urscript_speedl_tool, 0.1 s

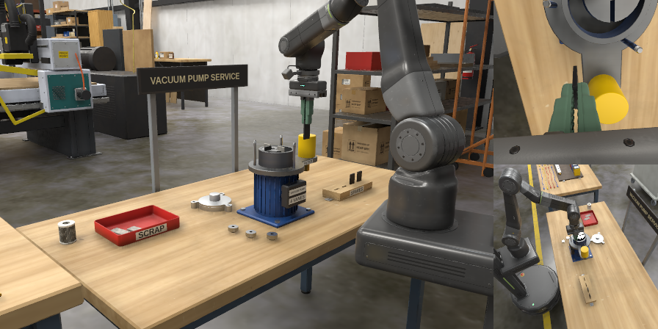R 186 215 1386, 1 100 0, -70 0 72, 4. Base. Camera 514, 0 25 97, 100 0 0

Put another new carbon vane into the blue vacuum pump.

speedl(in_tool([0.169, 0.138, -0.030, 0.00, 0.00, 0.00]), a=5)
rq_move(255)
set_base([0.000, 0.000, 0.00])
